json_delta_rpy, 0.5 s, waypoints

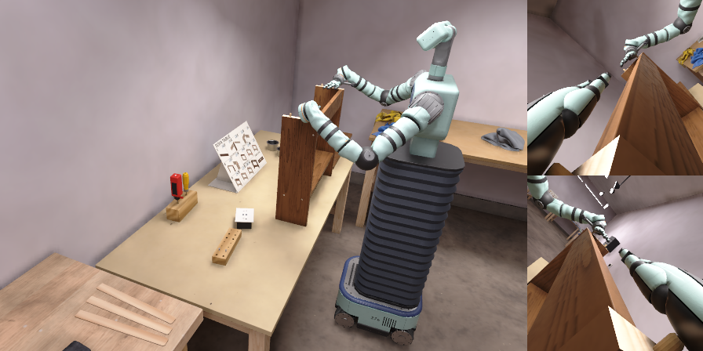R 469 -200 1231, 15 52 -84, 23 81 55, 25, tips 47 87 63, 23 121 81, 4 129 86. L 476 208 1231, 13 -53 -84, -20 82 -54, 24, tips 47 -87 62, 23 -120 81, 3 -129 86. Base. Camera 146 1764 1787, 29 -83 -47, -94 -35 4

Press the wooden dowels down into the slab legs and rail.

{"right": {"position": {"x": 1.0, "y": 1.2, "z": -6.3}, "grip": 0.30, "thumb": {"thumb_x": 0.0, "thumb_y": 0.3, "thumb_z": 0.1}, "index": {"index_x": 0.0, "index_y": 1.0, "index_z": -0.7}, "middle": {"middle_x": -0.1, "middle_y": -0.2, "middle_z": 0.3}}, "left": {"position": {"x": 0.7, "y": -1.4, "z": -6.3}, "rotation": {"roll": 0.0, "pitch": 0.1, "yaw": 0.0}, "thumb": {"thumb_x": -0.2, "thumb_y": 0.2, "thumb_z": -0.6}, "index": {"index_x": 0.1, "index_y": 0.0, "index_z": 0.0}, "middle": {"middle_x": -0.1, "middle_y": 0.0, "middle_z": 0.0}}, "base": {"forward": 0.1, "left": 0.0, "turn_left": 0.0}}
